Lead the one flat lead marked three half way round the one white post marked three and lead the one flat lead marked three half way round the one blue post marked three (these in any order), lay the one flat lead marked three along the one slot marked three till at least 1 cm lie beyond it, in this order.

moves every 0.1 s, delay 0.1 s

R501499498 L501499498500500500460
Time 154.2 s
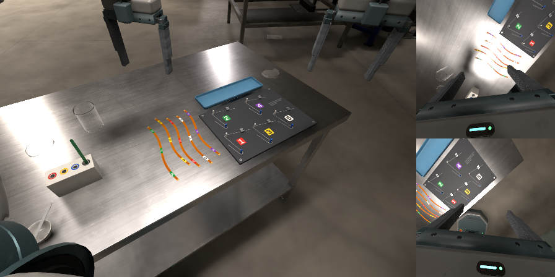C549 R583576370500600500595500468128e617521292 L454579383500600500595500468128e384525336

R509499500 L503506496500495500460
R521499502 L505518493500488500460
R539499506 L508531490500481500460
R555500510 L510541488500477500460
R566500512 L511549486500475500463
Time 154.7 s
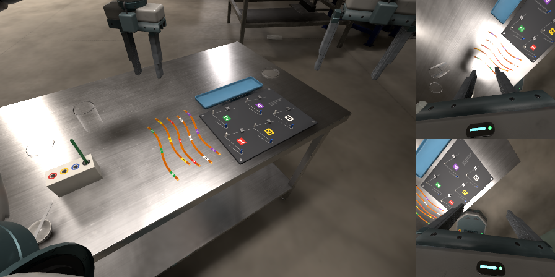C548 R590576371500600500595500468128e618521292 L456585382500600500598500480044e384526336

R570500512 L511555485500474500500e502518506
R564500510 L511561486500474500500
R553499508 L510566486500475500500
R537499505 L509570487500477500500
L508572489500480500500
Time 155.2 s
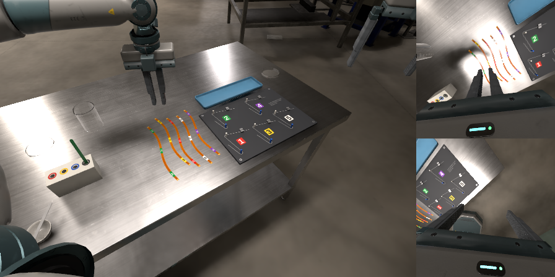C548 R614576376499600499595500467128e619524292 L460608377499600500599501515018e384534338

L507566491500484499500e508526509
L505555492501488499500
R501499499 L504537494501492499500
L502520496
hold
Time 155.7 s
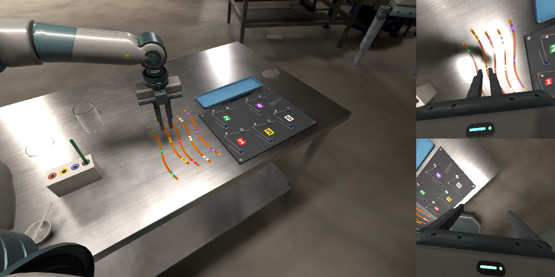C549 R618576377500600500595500468128e619524292 L462630374500600500594500533018e385543341

hold
R500499498
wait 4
R500498497 L501498498
hold
hold
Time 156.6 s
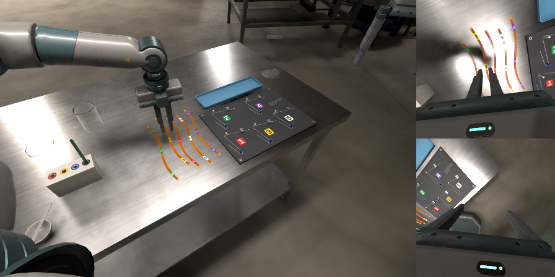C549 R618576376500600500595500467128e619524292 L462632374500600500594500534018e385544341

hold
hold
L502508496
L503518493
L504529490
L504534490
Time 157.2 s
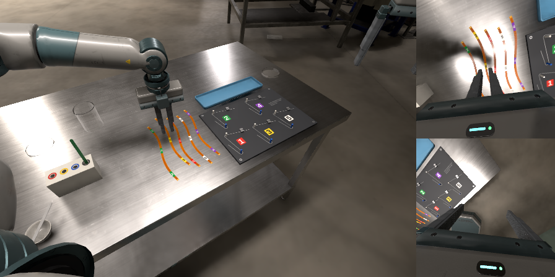C548 R618576376500600500595500467128e619524292 L462633373500600500594500534018e386545341

L503531492
L502525495500499500500
L501515497
hold
hold
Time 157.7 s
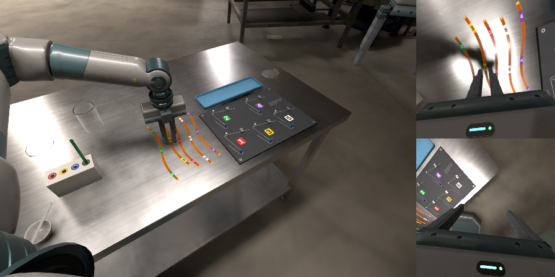C549 R617576376500600500595500468128e619524292 L464645370500600500594500535018e387551342

hold
hold
L500499499500500500497
hold
L500499499500500500497
hold
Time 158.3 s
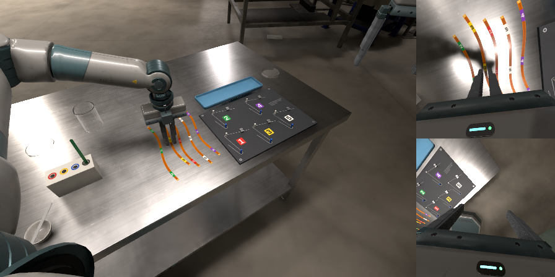C549 R618576376500600500595500467128e619524292 L464646370500600500594500535012e387551342

L500499499500500500497
hold
L500499499500500500497
hold
hold
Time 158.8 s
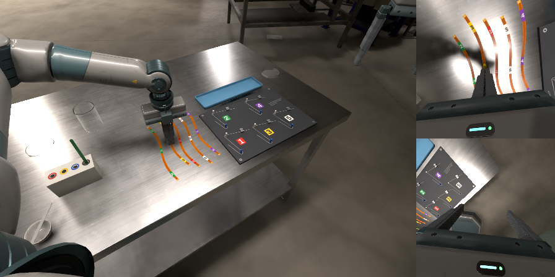C549 R618576376500600500595500467128e619524292 L464646371500600500594500535002e387551342

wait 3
L505486500
L510471500500499500500
L518452502501498500500e513476506
L524441502500497500500e519469508
R501499497 L534438504500495500500e529467512
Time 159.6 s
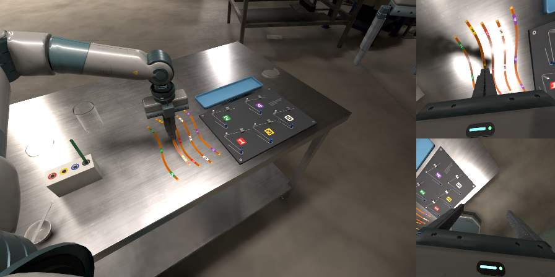C549 R618576376500600500595500468128e619524292 L467637371500600500593500536002e389548343

L543443505500493500500e537472515
L556457507500492500500e550479520
L565472508500491500500e562486523
L571485509500490501500
L574493510500489500500
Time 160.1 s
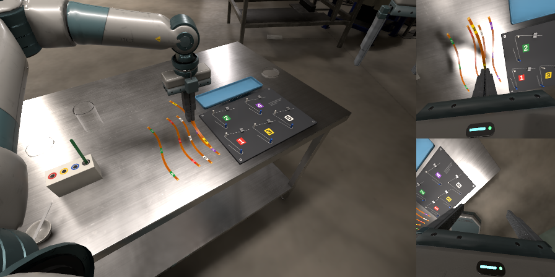C549 R618576376500600500595500467128e619524292 L488618374500600500589500546002e408537350

L575497509500489500500
L575499510501489500500
L575499509501489500500
L575500509501489499500e577504506
L575504510501489499500
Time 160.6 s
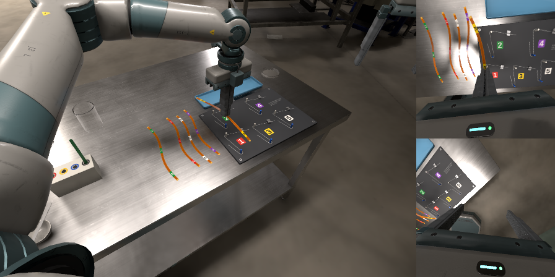C549 R618575376500600500595500467128e619524292 L517618378499600499581501559002e437537356

L572510510501490499500
L562526509501491499500
L550540506501493499500
L533546504501495499500
L519542503
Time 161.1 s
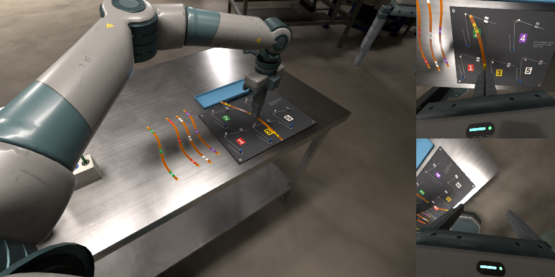C549 R617576376500600500595500467128e618524292 L541628381499600499573501568002e461545355

L507529502
hold
hold
L499501499
L499500499501500500500
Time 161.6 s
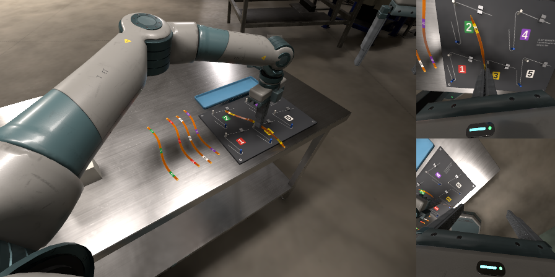C549 R617576376500600500595500467128e619524292 L543636382500600500573500569002e464550354

hold
hold
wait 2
L499504500500503500500
L498509501500506500500
L498514501500507500500
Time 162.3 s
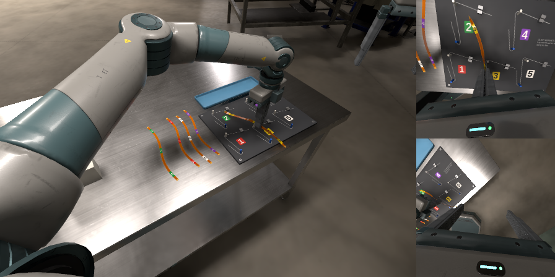C549 R617576376500600500595500467128e619524292 L543636382500600500574500568002e465550354

L499516501500506500500
L500516500500506500500
L500514500500508500500
L500509500
L500504500500505500515
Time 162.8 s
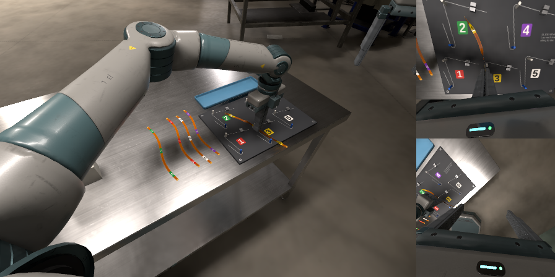C549 R617576376500600500595500468128e619524292 L543642383500600500580500560002e466554354

hold
hold
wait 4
L498499499
L497499499
hold
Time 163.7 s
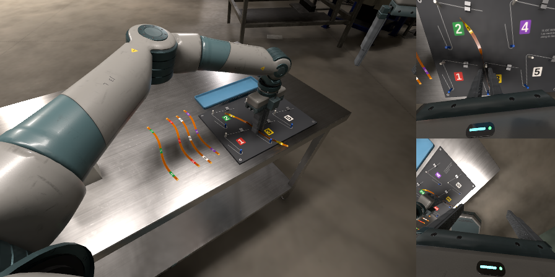C549 R617576376500600500595500467128e619524292 L544643383499600500582501558017e466555354

hold
hold
hold
L500485498
L505474496
L521472489500502499500
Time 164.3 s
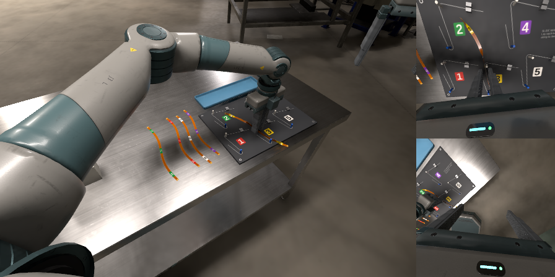C549 R617576376500600500595500467128e619524292 L543641382499600500582501558017e465553354

L538481480500504499500
L552492473500505500500
L557499471500506500500
L552502473500505500500
L542502477501504500500
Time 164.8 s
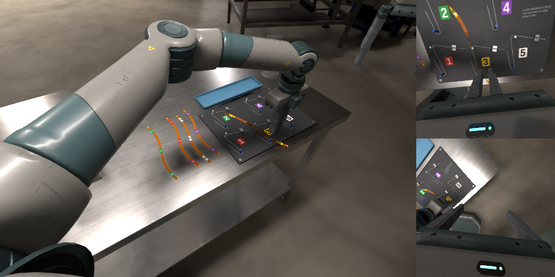C549 R617576376500600500595500467128e618524292 L559636375500600500585501553017e477552351

L527501485
hold
hold
hold
R498499499
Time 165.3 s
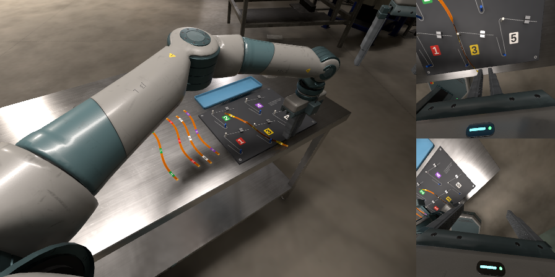C549 R617576376500600500595500468128e618524292 L568637371499600500586500551017e488553346

hold
L499500499
L503507500
L505516501
L502519499
L495518495e500510500
Re495501504 L486510491e488502506
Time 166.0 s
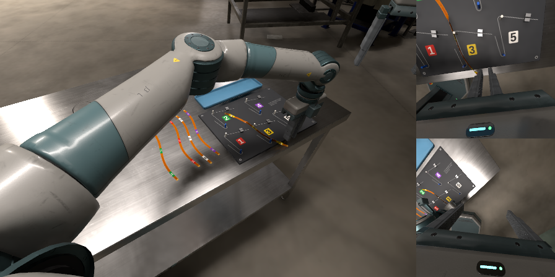C549 R617576376500600500595500467128e618524292 L570642371499600500586500551017e490557345

L479505488500500499522e480496510
L476500486e476495512
Re496502504 L475500486
L475500487
L474500489
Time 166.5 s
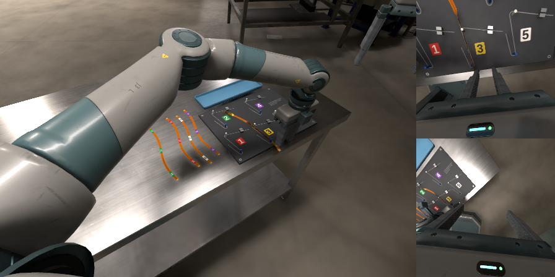C548 R617575376500600500595500468128e618523292 L563643367500600501586499551038e480553350

L474500495
L474500501
L477500509
L481500516
R499499499 L486500520
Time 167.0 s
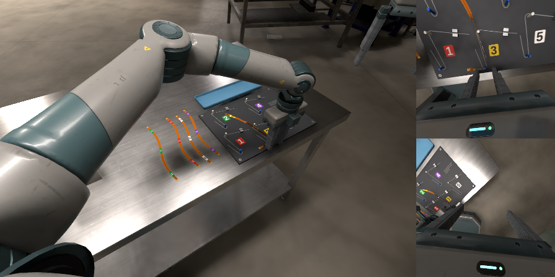C548 R617576376500600500595500468128e618524292 L554644366501600500586499551038e472552353

L490500521
L493500516
hold
L497500503500500501469
hold
